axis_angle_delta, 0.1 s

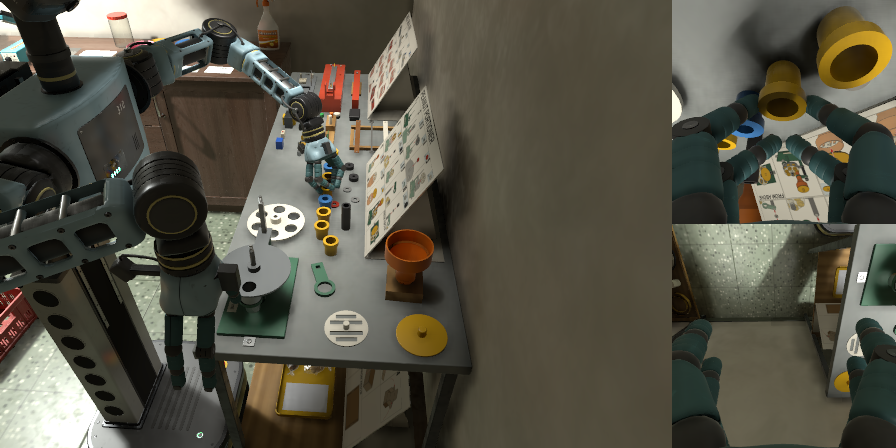R 404 -400 1147, 0 0 -100, 0 100 0, 112, tips 19 -66 131, 19 66 131, -19 66 131, -19 -66 131. L 511 277 911, 32 -32 -89, 71 70 0, 31, tips 19 22 131, 19 -25 132, -19 -9 127, -19 9 127. Base. Camera 588 -749 1631, -5 77 -64, 100 6 0

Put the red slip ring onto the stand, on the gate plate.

right position: 0.0 0.0 0.0; thumb: 0.0 0.0 0.0; index: 0.0 0.0 0.0; middle: 0.0 0.0 0.0; ring: 0.0 0.0 0.0
left position: -1.6 0.7 2.2; gripper: 1.7; thumb: 0.0 -1.0 -0.3; index: 0.0 1.7 -0.4; middle: 0.0 0.0 0.0; ring: 0.0 0.0 0.0
base: 0.0 0.0 0.0
